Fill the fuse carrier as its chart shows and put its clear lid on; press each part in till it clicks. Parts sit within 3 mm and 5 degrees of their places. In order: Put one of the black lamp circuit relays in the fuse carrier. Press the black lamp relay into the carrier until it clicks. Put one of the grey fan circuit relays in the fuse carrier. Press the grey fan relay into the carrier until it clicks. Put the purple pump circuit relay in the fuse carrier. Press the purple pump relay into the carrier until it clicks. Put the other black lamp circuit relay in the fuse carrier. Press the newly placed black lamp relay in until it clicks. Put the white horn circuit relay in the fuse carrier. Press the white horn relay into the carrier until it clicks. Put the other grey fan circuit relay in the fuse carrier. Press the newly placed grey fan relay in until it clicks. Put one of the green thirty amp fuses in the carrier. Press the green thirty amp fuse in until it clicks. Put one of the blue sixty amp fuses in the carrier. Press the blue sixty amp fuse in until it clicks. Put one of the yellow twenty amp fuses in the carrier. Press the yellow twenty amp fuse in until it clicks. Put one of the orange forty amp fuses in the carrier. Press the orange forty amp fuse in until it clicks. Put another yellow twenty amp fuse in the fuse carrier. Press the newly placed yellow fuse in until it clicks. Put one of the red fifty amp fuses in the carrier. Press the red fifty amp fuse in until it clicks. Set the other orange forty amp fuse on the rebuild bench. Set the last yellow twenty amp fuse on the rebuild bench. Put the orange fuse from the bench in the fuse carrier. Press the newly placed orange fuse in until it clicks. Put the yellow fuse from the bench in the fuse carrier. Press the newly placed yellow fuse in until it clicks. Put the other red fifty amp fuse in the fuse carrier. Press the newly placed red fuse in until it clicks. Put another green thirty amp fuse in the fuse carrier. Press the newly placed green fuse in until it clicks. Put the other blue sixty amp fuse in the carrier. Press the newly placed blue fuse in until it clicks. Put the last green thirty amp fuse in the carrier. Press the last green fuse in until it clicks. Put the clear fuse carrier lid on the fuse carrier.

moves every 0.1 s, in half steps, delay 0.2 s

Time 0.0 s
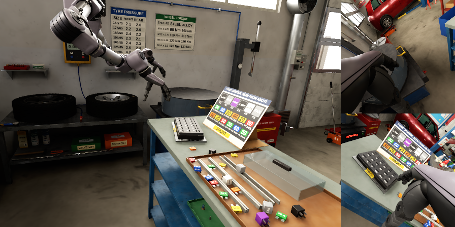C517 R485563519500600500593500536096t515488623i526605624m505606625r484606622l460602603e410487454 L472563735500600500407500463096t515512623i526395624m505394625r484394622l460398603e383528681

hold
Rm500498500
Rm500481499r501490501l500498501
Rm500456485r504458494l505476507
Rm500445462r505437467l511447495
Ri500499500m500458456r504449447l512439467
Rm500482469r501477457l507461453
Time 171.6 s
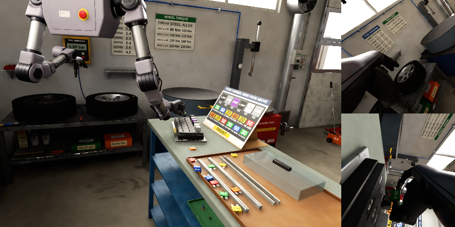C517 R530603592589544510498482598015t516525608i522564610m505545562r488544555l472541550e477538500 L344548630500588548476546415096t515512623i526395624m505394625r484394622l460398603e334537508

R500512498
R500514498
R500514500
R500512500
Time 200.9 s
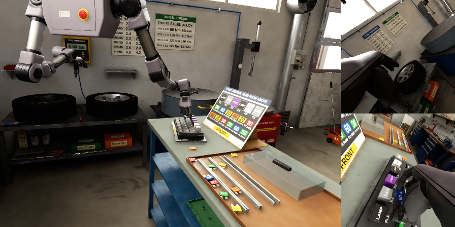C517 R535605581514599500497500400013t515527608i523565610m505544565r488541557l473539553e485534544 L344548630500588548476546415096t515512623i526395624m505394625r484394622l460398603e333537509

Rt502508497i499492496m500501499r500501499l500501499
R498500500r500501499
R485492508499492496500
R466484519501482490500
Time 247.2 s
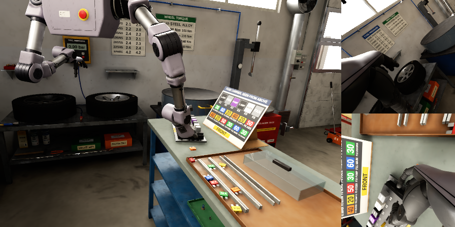C517 R534601521525521594546583469022t516521608i523572610m505543574r489540566l473537559e498498457 L344548630500588548476546415096t515512623i526395624m505394625r484394622l460398603e333537508

R507528467454456464500
R506528469456454464500
R508526469456454464500
R507526467455454466500
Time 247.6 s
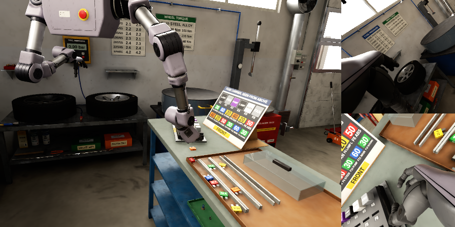C517 R535608514506547588574557465022t516521608i523572610m505543574r489540566l473537559e499498457 L344548630500588548476546415096t515512623i526395624m505394625r484394622l460398603e333537509

R505526467455452466500
R504526469457452468500
R504526471459454470500
R502524473462458475500
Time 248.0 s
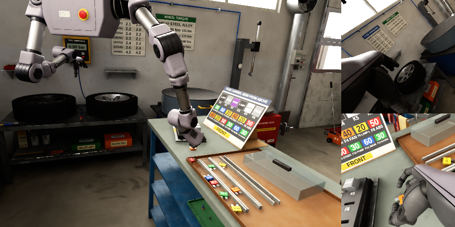C517 R536614506493573568595526481022t516521608i523572610m505543574r489540566l473537559e499499458 L344548630500588548476546415096t515512623i526395624m505394625r484394622l460398603e333537508

R503520477467464479500
R504514485478474485500
R501508492489488492500
hold
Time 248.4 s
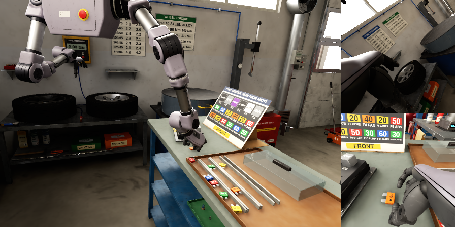C517 R536619500491588546600508504022t516521608i523572610m505543574r489540566l473537559e499501459 L344548630500588548476546415096t515512623i526395624m505394625r484394622l460398603e333537508

hold
hold
R501510508500498500500
R503520518
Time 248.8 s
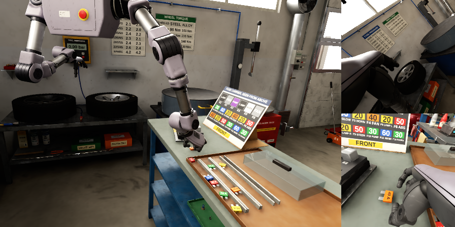C517 R536620500492590543600506507022t516521608i523572610m505543574r489540566l473537559e498502459 L344548630500588548476546415096t515512623i526395624m505394625r484394622l460398603e333537508

R503524524
R503522520498500502500
R502518514
R503514508
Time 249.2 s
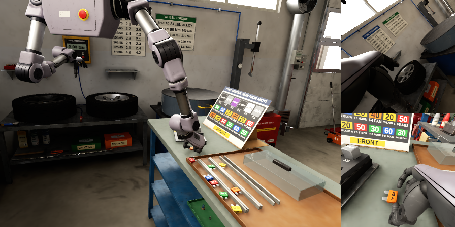C517 R537623503491590543600506508022t516521608i523572610m505543574r489540566l473537559e498505461 L344548630499588548476546415096t515512623i526395624m505394625r484394622l460398603e334537508

R500512502
R500508500
R500506500
R498504500500500500500
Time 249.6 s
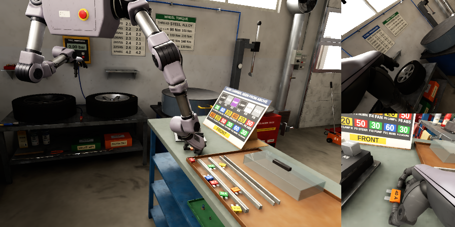C517 R537626505491590543599507508022t516521608i523572609m505543574r489540566l473537559e498508464 L344548630500588548476546415096t515512623i526395624m505394625r484394622l460398603e334537508

hold
Rt499500501
Rt499502501i500500501
Rt500505501i500496501
hold
Ri500496501
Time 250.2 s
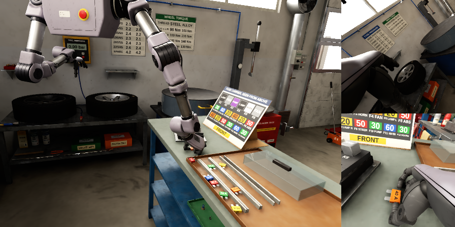C517 R537626505491590543599506508021t516521608i523571609m505543574r489540566l473537559e497508464 L344548630500588548476546415096t515512623i526395624m505394625r484394622l460398603e333537508

Ri500496501
Ri500496501
R498504500t499498500i500499500
Rt499501499i500498499m500500498r500500498l500500499
Rt500505499i500496498m500500497r500500497l500500497
Rt500505499m500500497
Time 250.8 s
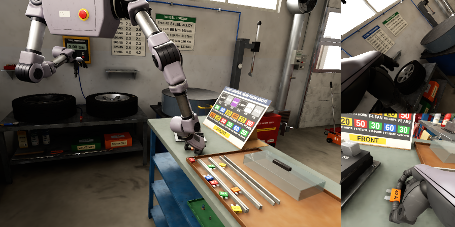C517 R537626505491590543599506508015t516524608i523566609m505543574r489540566l473537559e498508464 L344548630500588548476546415096t515512623i526395624m505394625r484394622l460398603e333537508

Rt500506499i500494498m500500497r500500497
R498498500m500500497r500500497l500500498
R498492500m500500497l500500498
R500482500i500495499m500500497r500500497l500500498
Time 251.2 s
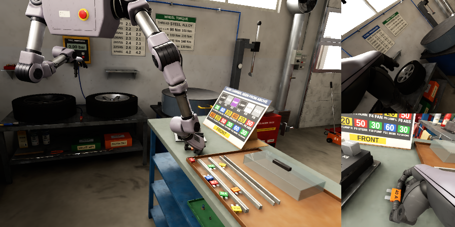C517 R537626505491590543599507508014t516526607i523565608m505543571r489540563l473537557e498508464 L344548630500588548476546415096t515512623i526395624m505394625r484394622l460398603e333537508

R502470500t500503500i500497500m500500497l500501498
R500460498t500502500m500500497r500501498
R500454500m500501499r500502499
R500468500t501503499i500496498l500501499
